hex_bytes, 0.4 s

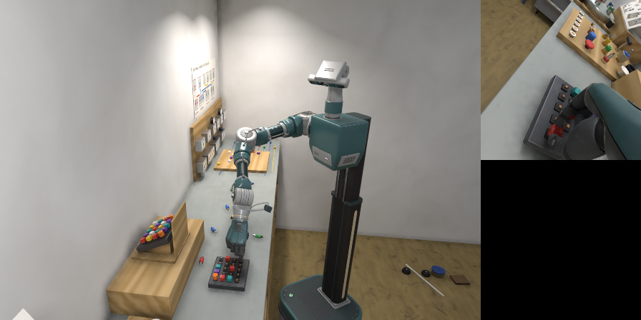R 1 812 996, 0 100 1, -20 1 -98, 4, tips 16 34 124, 17 61 125, 6 45 63, -11 43 55, -22 42 51. Base. Camera 866, 0 39 92, 100 0 0

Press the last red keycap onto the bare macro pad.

7FC80185F800800800FFF800800800800800800800800800800800800800800800800800800
